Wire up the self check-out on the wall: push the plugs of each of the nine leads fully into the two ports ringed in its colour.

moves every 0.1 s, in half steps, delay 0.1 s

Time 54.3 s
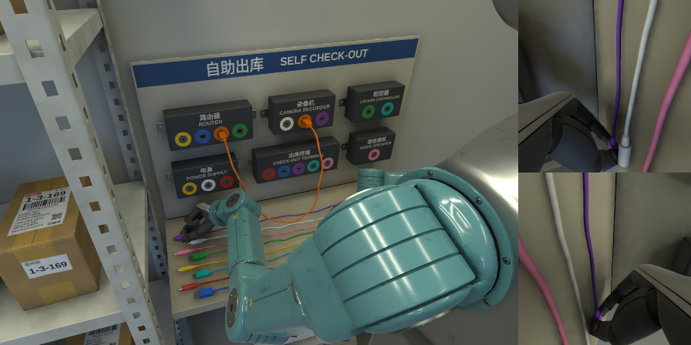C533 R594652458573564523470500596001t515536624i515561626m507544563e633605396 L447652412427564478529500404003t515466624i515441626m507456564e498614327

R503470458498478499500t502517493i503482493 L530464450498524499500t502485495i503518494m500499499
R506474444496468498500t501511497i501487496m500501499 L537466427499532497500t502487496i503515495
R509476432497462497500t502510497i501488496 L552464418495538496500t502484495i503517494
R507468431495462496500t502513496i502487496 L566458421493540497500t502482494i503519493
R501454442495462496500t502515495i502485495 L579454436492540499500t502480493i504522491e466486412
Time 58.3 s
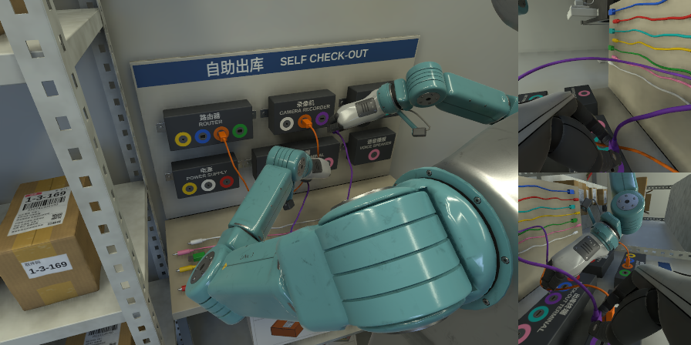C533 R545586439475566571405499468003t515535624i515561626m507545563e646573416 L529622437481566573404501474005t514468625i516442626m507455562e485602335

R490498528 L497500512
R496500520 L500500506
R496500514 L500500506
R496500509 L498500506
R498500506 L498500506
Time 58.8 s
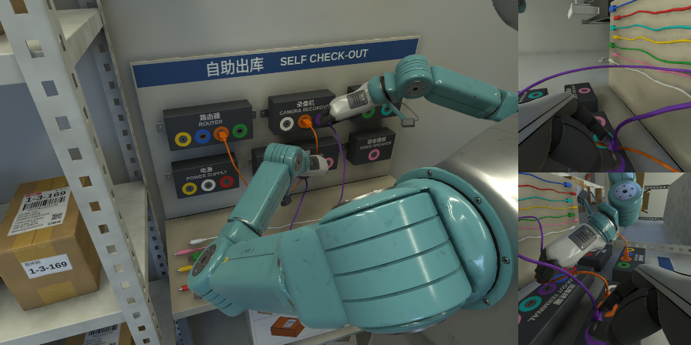C533 R542586445474566570406498467003t515535624i515561626m507545563e645572416 L528622440481566573403502474005t514468625i516442627m507455562e486601336

R498500506 L498500506
Rt501512497i502487496
R500502506t501514496i503485495 L498500506
R500502506t501516494i503483494
R499502508t501518493i503482493 L498502506t502485496i503515495
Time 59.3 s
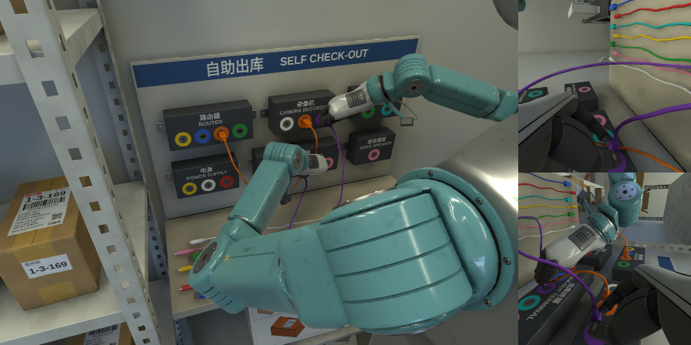C533 R542585445474566570406498467003t516535625i516561626m507545563e645572416 L528622440481566572403502474005t514468625i516442626m507455562e486601337

Rt501520492i503480492 Lt502483495i503517494
Rt501520492i503479491 Lt502481494i503519493
R500502506 Lt503479493i503521492
Ri503479492 Lt503477492i504523491
Lt503475491i504524490
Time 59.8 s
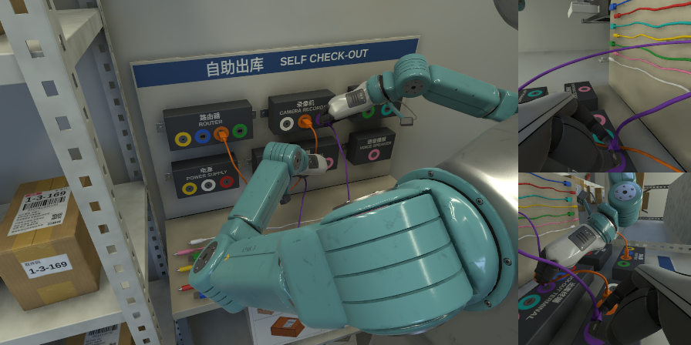C533 R542586445474566570406498467002t516535624i516560625m507545563e645572416 L528622440481566572403501474004t514468625i516443626m507455562e486601337

hold
hold
L498500504i503524489
hold
hold
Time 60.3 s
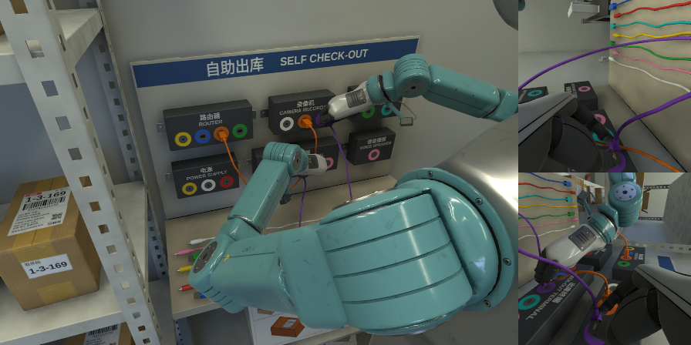C533 R542586445474566570406498467002t516536624i515561626m507545563e645572416 L528622441481566572403501474004t514468625i517443626m507455562e486601337

R501502509 L498500506
R500502511 L496502509
R500502511
hold
hold
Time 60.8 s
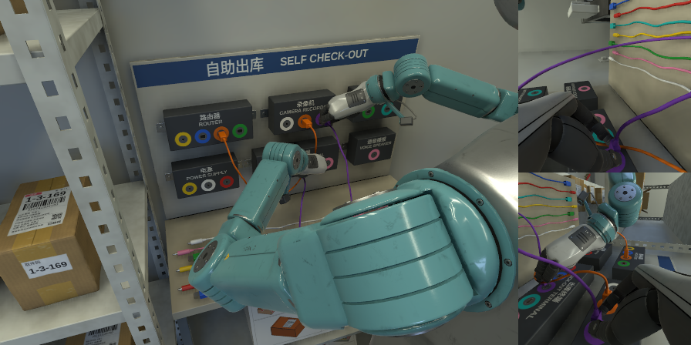C533 R542586446474566570406498466002t516536624i515561626m507545563e645572416 L527622441482566572403501474004t514468625i517443626m507455562e486601337

hold
R500504511t501524490i505475489 L497500507t504470488i504528487m500500501
R502504512501500498500t503535482i508464480 L495500507499500502500t506459480i507539477
R502504512503500493500t503537480i508462478 L496500509499500508500t506457478i508540475
R499502513506502485500 L496500509496500514500i508541475
R499502513507502483500t503537480 L495500511496498516500t506457477
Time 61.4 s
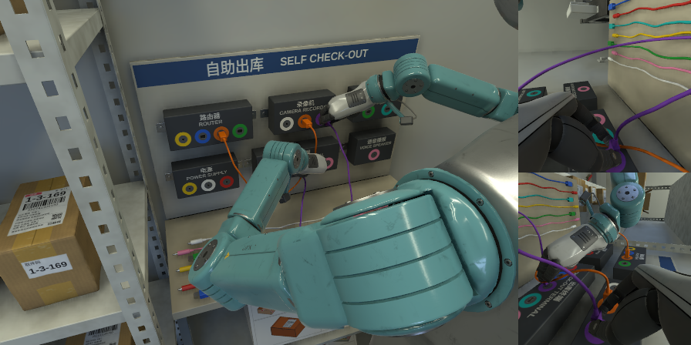C533 R542586446476566571406502466001t516537624i516560625m507545563e643571417 L528622441479567572403498474003t515467625i516443626m507455563e486600339

R501502513504502486500 L495500513496498514500
R502504516501502498500 L493500512501500503500
R502504516498502510500 L490502513504500491500
R503504519496502516500 L489502515504498484500
R501506522496502516500 L489502517506498485500
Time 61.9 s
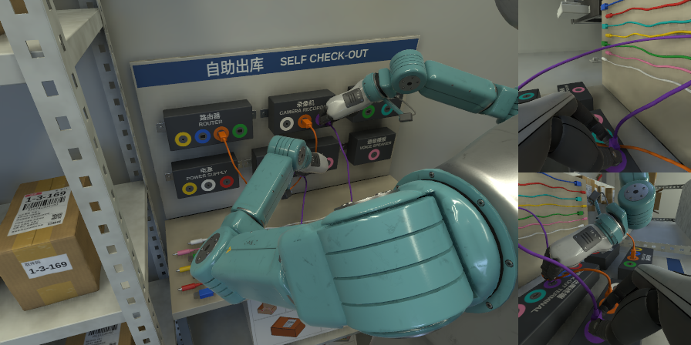C533 R542585446477566571406504466001t516537624i516560625m507545563e644571417 L528622441479567571403496474003t516466625i516443626m507455563e486600339

R499506523 L490500519
R499504523 L489502521
R497504527501502498500 L490502524
R498506532 L490504524
R499506532t504537480 L488502523
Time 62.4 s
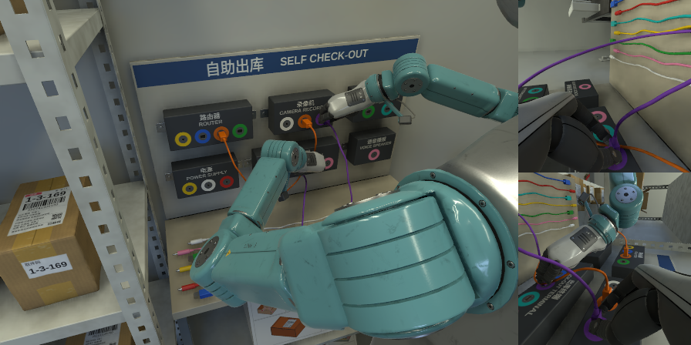C533 R542585448473566570406498466001t517537624i516561625m507545563e644572416 L527621443482567572403502474003t516466625i516442627m507455563e487599339

R499508534 L487502525
R500508537 L485502526
R500508535 L485504526
Lt503459478i508543474m500500499
hold
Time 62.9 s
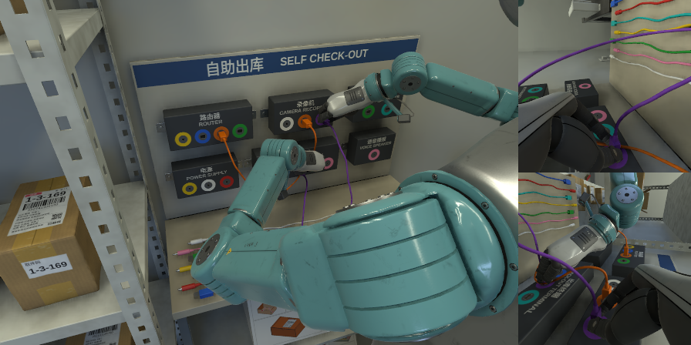C533 R542585448473566570406498466001t519537624i516561625m507545563e644572417 L527621443482567572403502475002t518465624i516442627m507455563e487599340

hold
R501504518t500520492i503479492 L493502512t502463481i508539477m500501501
R500502504t499500500i500499500 L497502503t499479491i503523489m500502504
R500502504t500499500i500501500 L497502501t497499498i500501497m500500506
R500502504t500499500i500501500 Lt497507500i498493499m500500506
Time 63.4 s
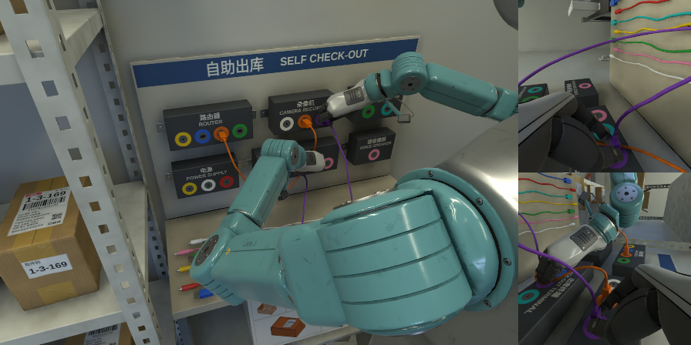C533 R542585448474566570406499467004t518536624i516563626m507546563e644572417 L527621443481566573403502474003t518466624i519440626m507456566e486600339

Rt500498500i500501500 Lt496508500i497492499m500500506
Rt500497500i500501500 Lt497507500i497494499m500500504
Rt499493500i500504499m500499504 Lt499503500i499497499
R501498498t498494500i499504499m500498507 L503498499t500500501i499500500m499500502
R507490490t497496500i499502499m499498507 L504492491i500501501e502506494
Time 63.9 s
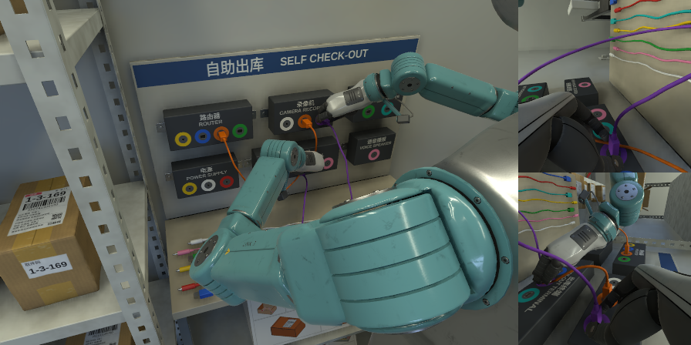C533 R542585449474566571406499467011t518530624i516567625m507544567e644572417 L526621444481566573404502474014t514473624i515433625m507456572e486600339

R516480478i500499500m499500506 L507484479
R528474469i500498500m500500502 L510478467m500500501
R539474464m500500502 L510474461
R549476466m500500502 L512474457
R554478469 L513478453m500500501
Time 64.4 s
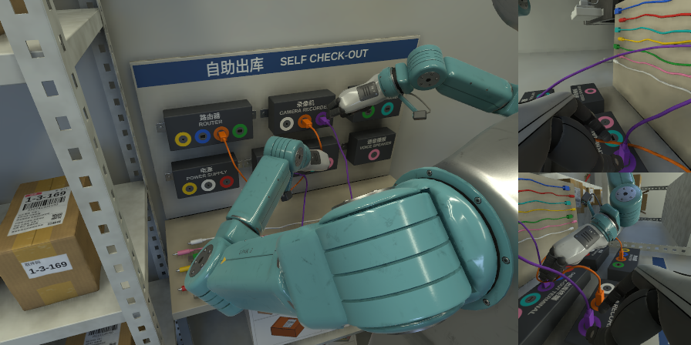C533 R550579441474566571406499467011t515528624i515566625m506543572e652570416 L529616435481566573404502474013t515473625i515434626m506456574e484601334

R552484474m500500502 L512482457
R543490479 L511486463
R524496489 L507494479
R508500497
hold
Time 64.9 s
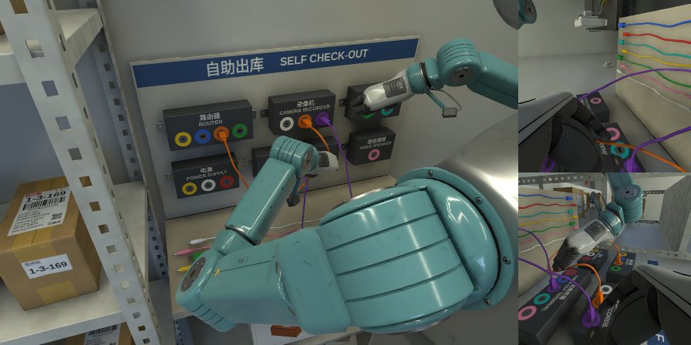C533 R559577437474566571406499467011t515528624i515566625m506543574e660568414 L531613427481566573404502474013t515473625i515434626m506456574e482603330

hold
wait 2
L500498500
hold
L502498501
hold
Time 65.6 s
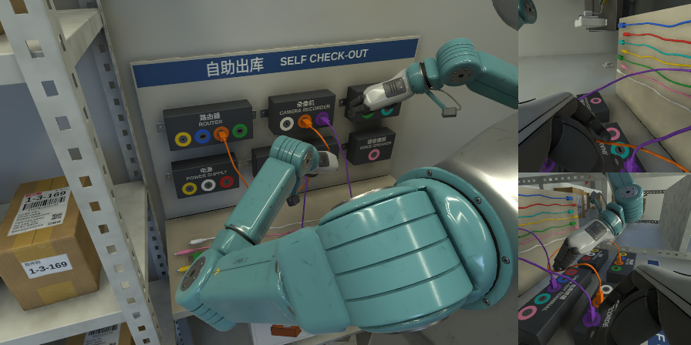C533 R559577437474566571406499467011t515528624i515566625m506543574e660568414 L531613428481566573404502474013t515473625i515434626m506456574e483602331

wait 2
Lt501501500i500498500
Lt500509501i499489502
Lt500523501i499474501
Lt500533499i500467498
Lt500531497i501472496
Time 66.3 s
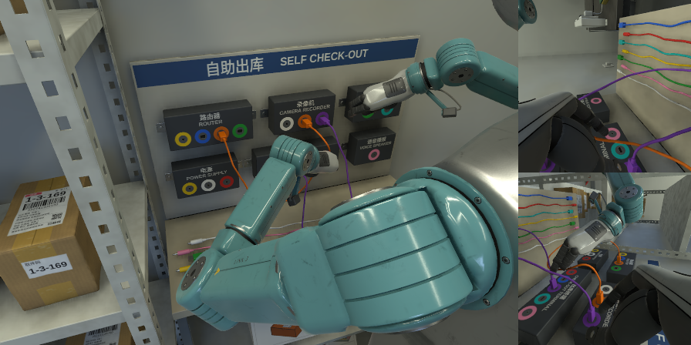C533 R559577437474566571406499467011t515528624i515566625m506543574e660568414 L531613428481566573404502474045t515493626i514410627m506456574e483602331

hold
hold
hold
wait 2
Rt499497501i499504501
Rt499486502i499515502
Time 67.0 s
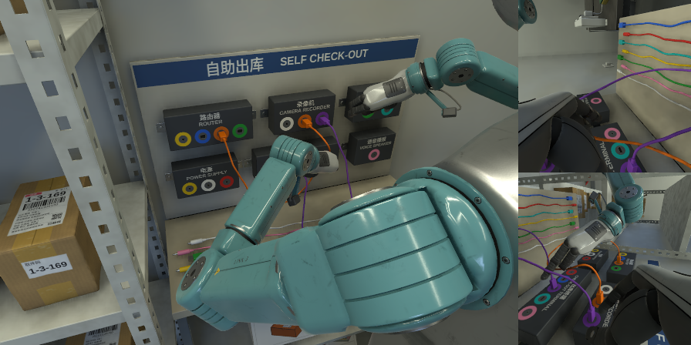C533 R559577437474566571406499467011t515528624i515566625m506543574e660568414 L531613428481566573404502474072t515512623i515394624m506456574e483602331

Rt499472502i499529501
Rt500466499i500533498
Rt501473496i501524496
hold
Rt500494498
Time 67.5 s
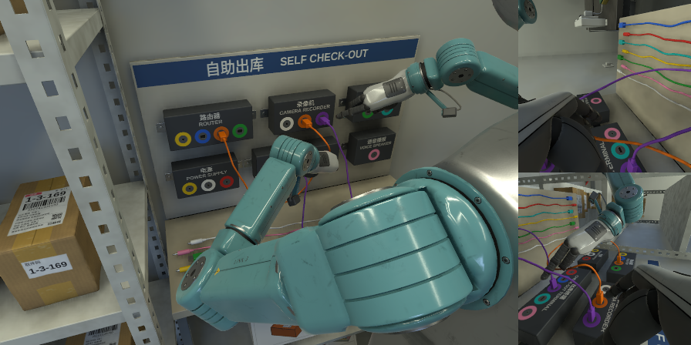C533 R559577437474566571406499467067t515491624i515604624m506543574e660568414 L531613428481566573404502474073t515512623i515394624m506456574e483602331

hold
Rt500499500
hold
R503500497498504499500t500509502i500490502 L497500492t501491501i500504501
R509500489495518502500t500515501i500484501 L491500475t501486502i500510502
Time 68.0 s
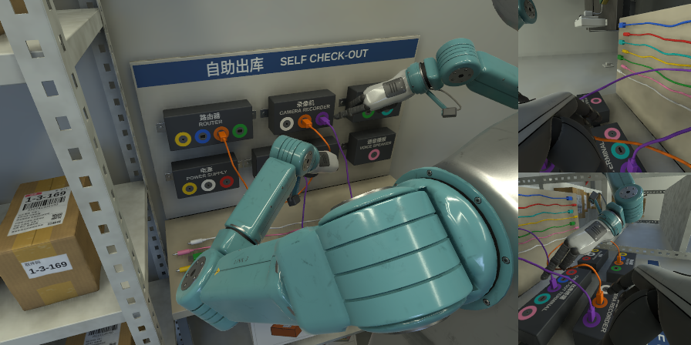C533 R559577437475566571405499467071t515488623i515605624m506543574e660568414 L531613428481566573404502474072t515512623i515394624m506456574e482603330

R513498479492530503500t500515500i500484497 L484500454t500485499i500511501
R519500471492536503500t500510495i500488490 L475502440t500488494i500513497
R526502470490536502500t500509490i501488483 L468502432501498498500t500489487i500512491
R532506470488536497500t501511484i501489487 L459504428506492496500t500489484i500513484
R536508472487536495500t501510486i501490492e479488509 L455506431510486491500t501490488i501511486
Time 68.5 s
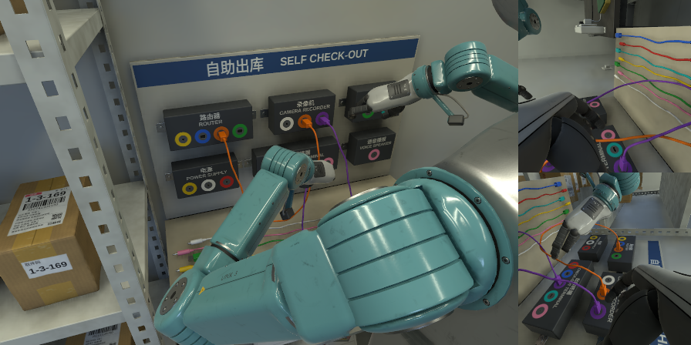C533 R565577431493571570400495495037t516509618i516579612m506543574e656569415 L525613414481565573404503473039t516490616i515415619m506456574e474603314

R540512471486536492500t501511491i501490498 L454506439511476489500t501488493i501510491
R545518476485536494500t500511497i500495500 L452506449509470489500t501490497i501510497e508516410
R547526481485536494500t501511499i501495500 L451506457507466490500t501490499i501510499
R549530486484534496500t500506500i500499500 L447508460506464492500t500499499i501503499m500500499
R548534490484534496500t500502498i501493497m500500498 L444508463506464492500t499506500i500501500m500501500
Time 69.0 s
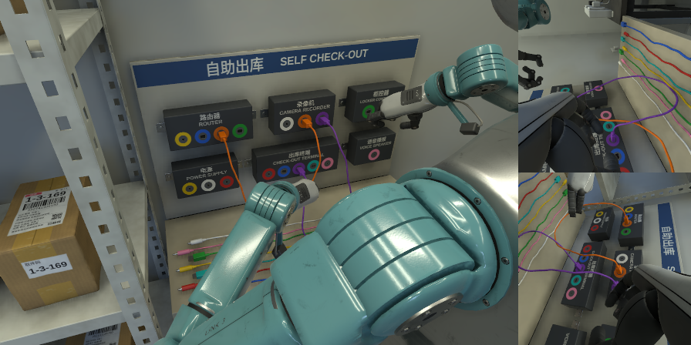C533 R577582424518579558404502527015t517526607i517569608m506543574e654569416 L512614399469562572414514451016t517474606i517432607m506456574e476606291

R549538497484536497500t499496500i500497500m500501500e519498495 L442508467506466492500t500501500i500503500
R547540502486536498500t500501500m500500501e532482496 L440508473503466493500t500498501
R546542509487534501500m500500501e537480494 L438508476502464494500t501495500i500501500
R545544510488534502500t501503500e535498489 L437510480500464494500t501491498i502509497m500499498
R544548514488536502500t501507497i502491496m500500498e530514486 L435512484496466494500t501500500i500501500m500499500
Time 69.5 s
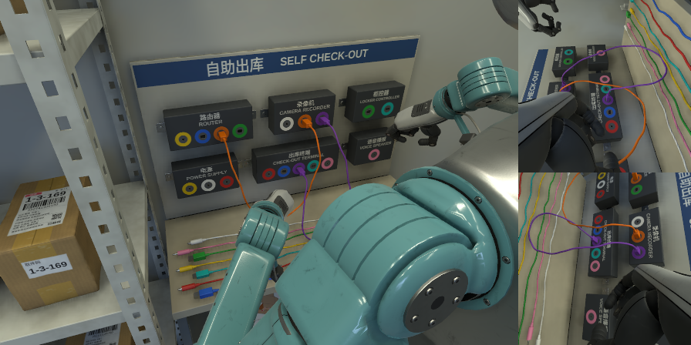C533 R590593423534586539417508555012t517528606i517565608m506543574e662568414 L496616391452562562435522427014t517474606i517434607m506457574e484609278

R541548515490536504500t501500500i500499500m499500500 L436512488494466493500t500499500i500501500
R540550519491534505500t500500501m500500501 L436518493494464493500t501494498i501505498m500500499
R538550523494534504500m500500501 L435520499492464492500t500499500i500498501m500500501
R536552524496536505500 L437524506491466490500i499497501
R532554527498536506500i500501500 L438528513489468489500m500500501
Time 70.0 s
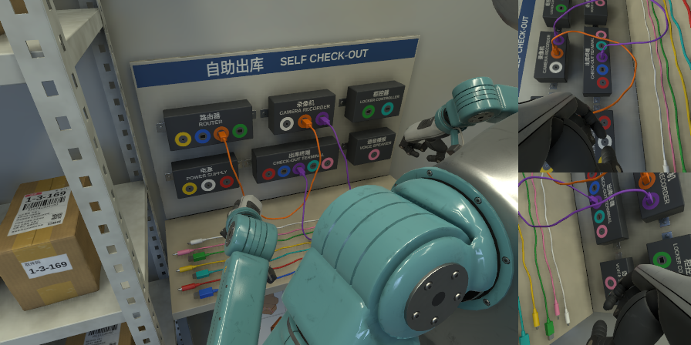C533 R601606427540590520439510578009t517529607i518564608m506543574e669573409 L478621388440569541463521410007t518469605i518438607m506456574e490614280

R530554528498536506500 L442532519488468488500
R524554530500536504500 L447534528488466486500
R519558536503532503500 L451536534487466486500
R516566544506522502500 L456540538487468484500
R513572551508512501500 L462540543487468484500
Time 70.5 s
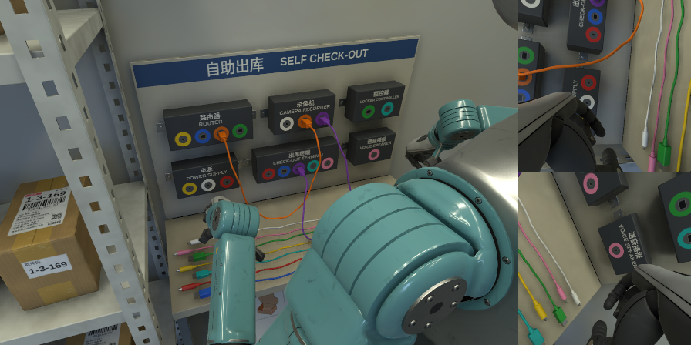C533 R608621435540591507466508594010t517529607i518565608m506543574e671579406 L463630394442580514494513401011t518471606i517435607m506456574e494618298

R506574557511506500500 L471538542486468481500
R499570558512502498500 L476534542488468482500
R493562553509500499500 L478530536492468484500
R491548548506500500500 L483528534494472489500
R489538541 L487524531496482494500
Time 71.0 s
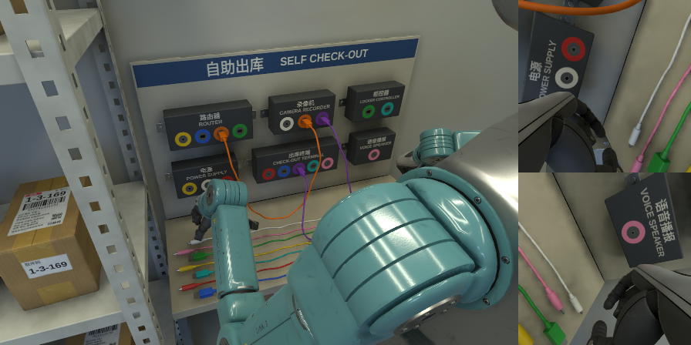C533 R609639450541590511470501596010t517529607i518565608m506543574e667585404 L456640403455589490524502403011t518471606i517435607m506456574e498617319

R491526531 L492520525
R494512515 L495510513500498500500
hold
L502500501
hold
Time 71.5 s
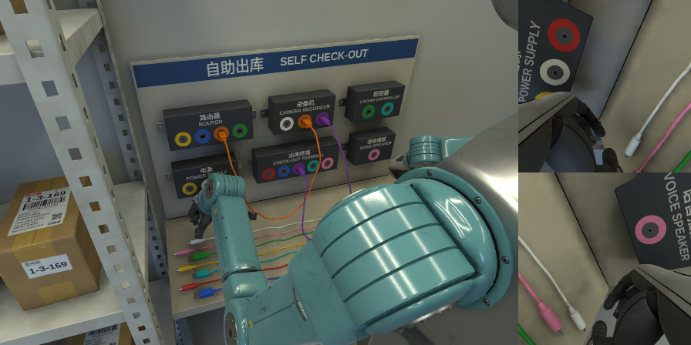C533 R607644455541590512470500595010t517529607i518565608m506543574e664587405 L455644407457589486530500405011t518471606i517435607m506456574e498616323

R500508500 L500510500
R498530499 L500530500
R498548499 L500548500500498500500
R500552500 L502552501
R500544500 L502546501
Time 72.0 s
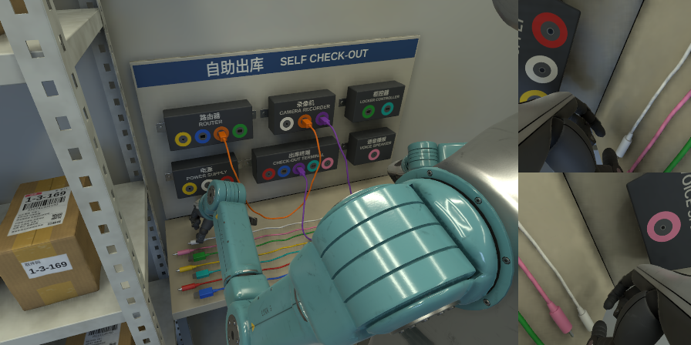C533 R607651455541590512470500595010t517529607i518565608m506543574e663590403 L455651407457589486531500405011t518471606i517435607m506456574e500617322

R499534497 L500534500502500501500e499502493
R500520500 L498522499
R500510500 L498510499
Rt501499500 Li500500501
Lt500500501
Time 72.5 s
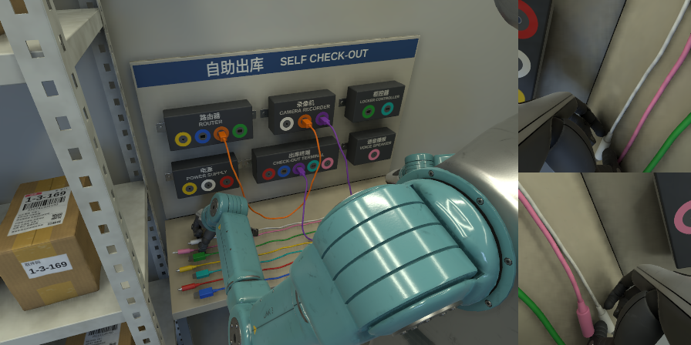C533 R607656455541590513470500595009t517529606i518564607m506543574e661592402 L455656408457589487531501405011t517471606i518435607m506456574e500617321

R501508498i500501501
hold
Rt501504500i500496501 Lt500495501i500504501
hold
Li501505500
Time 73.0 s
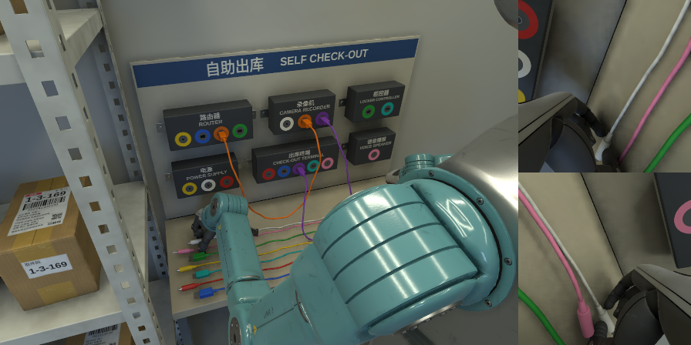C533 R607656455541590513470499595008t517530606i518563607m506543574e662592402 L455656408457589487531501405008t517469606i518436607m506457574e500617321

Rt500503501i500496501 Li501505500
Ri500496501
Ri500496501 Lt501498500i500504501
Rt500502500i500496501 Lt501498500i500504501
Ri500500501 Lt501502500i500500501
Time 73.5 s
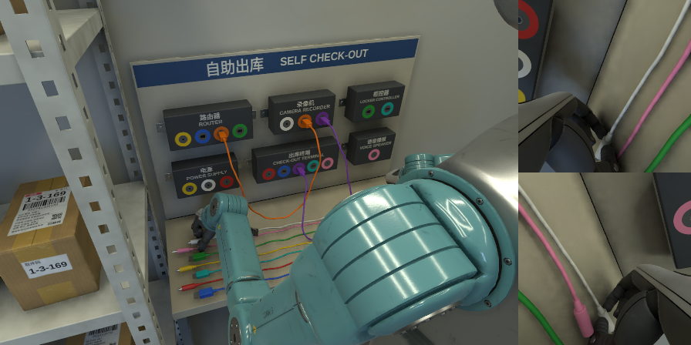C533 R607656455541590513470499595002t517534606i518559607m506543574e662592402 L455656408457589487531501405002t517466606i518442607m506457574e500617321

Rt501500499i500499499 Lt501499499i500502499m500500499
Rt501502498i500497498m500500497 L500510496t501496498i501504498m500500497
Rt501503498i501496498 Lt501495498
Ri501496499m500500497 Lm500500497
Rm500500497 Lm500500497
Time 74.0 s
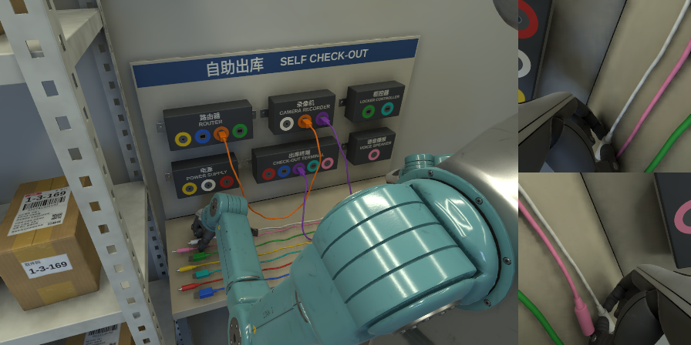C533 R607656456541590513470499595001t517535605i519558606m506543572e662592402 L455656408457589487531501405001t517465605i519442607m506456572e500617321

Rm500500497 Lm500500497
Rm500500497 Lm500500497
Ri500496499m500500497
Li500505499m500500497
R498498495t501506498i501493498m500500497 L503498497t501493497i501507497m500500497
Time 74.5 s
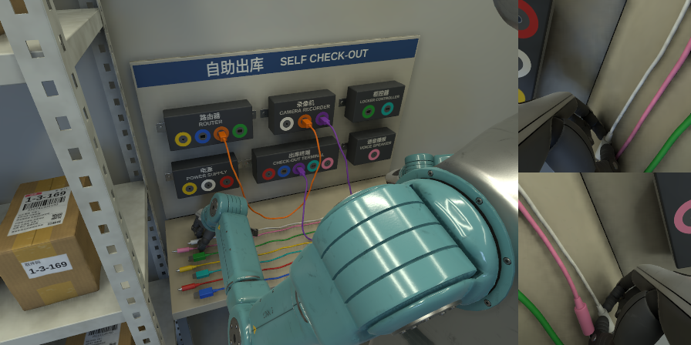C533 R607656456541590513470499595001t517535605i518558606m506543567e662592402 L455656408457589487531501405001t517465606i519442607m506456567e500617321

R494480489t501507497i501492497m500500497 L510482496t501492497i501508497m500500497
R491460479501496498500t501508496i501492496e510484508 L517464490498502499500t502491496i502509496m500499498
R492446466501492498500t501506497i501494497m500501498 L524448480498504499500t501494497i501506497m500499498
R498446447499486497500t501504499i501496499 L531448463497510501500t501497498i501504498
R504452428499480497500t501505498i501495498m500501499 L536452446497516501500t500496498
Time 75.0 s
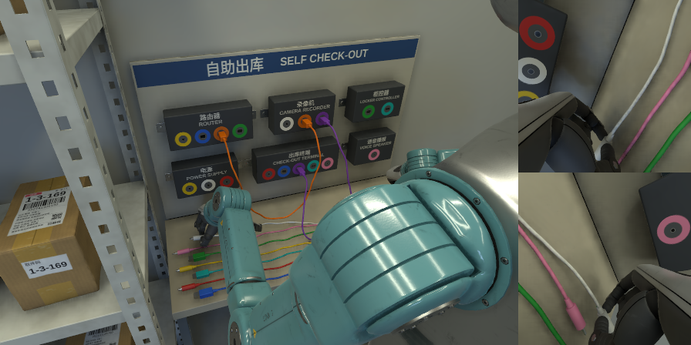C533 R605648450541590515466500594001t518535606i519557607m506544563e666588403 L459648405457589487528500404001t518465606i519443607m506455563e500619317

R509464412497476497500t500506498 L540462430497518501500t501495498i501505498
R511474407497476497500t500507497i501494497 L542472422496518500500t501494497i501506497
R511480407497476497500i501493496e535488484 L542478420496518500500t501493497i501507497
R507480407497474497500t501508496i501492496e527490487 L547478424495520502500t501492496i501507496
R492474421497474497500t501509496i502491495e510496496 L550474443495520502500t501491495i501508495
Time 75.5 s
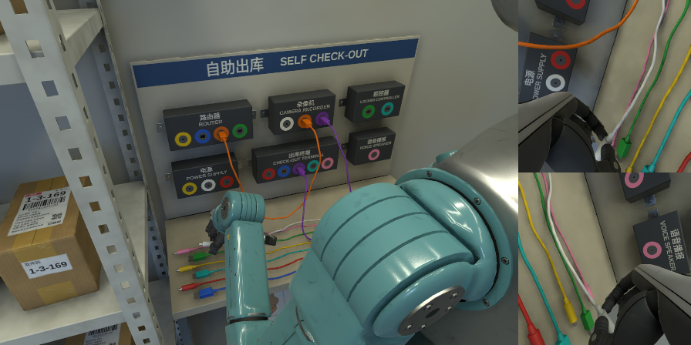C533 R608639427539589523446502584001t517535606i518557608m506545563e676585399 L470639386454588493512498401001t518465606i519443608m506455563e499621297

R475466442497476497500 L551468472496518500500
R456460464497474497500 L537468494496522500500t501490495i502509495
R447460476497472497500t501506497i501493496 L515474506496528500500t501491496i502508496
R439456481500472496500t500504499i500495498 L498480510492530503500
R431452479501472492500 L491482516489532506500t501493497i501506497
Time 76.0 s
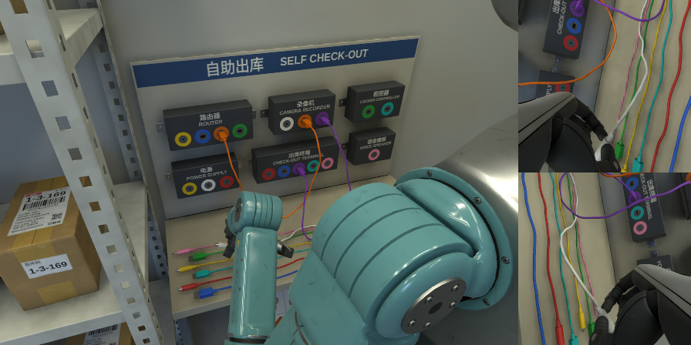C533 R598629415535589530428505569001t518535606i519557608m506545563e668586403 L479632381451587500490494401001t518465606i519443608m506455563e494619295

R426452480503472488500e410498538 L491484520485532509500t500496498i500504498
R424452479506474485500t501504498e400494536 L490486524484532513500
R424452479509474484500e396490530 L491486527483532515500
R422452478508474486500e399486523 L490488528485530515500
R422454480507472490500e405480519 L490492528487532514500
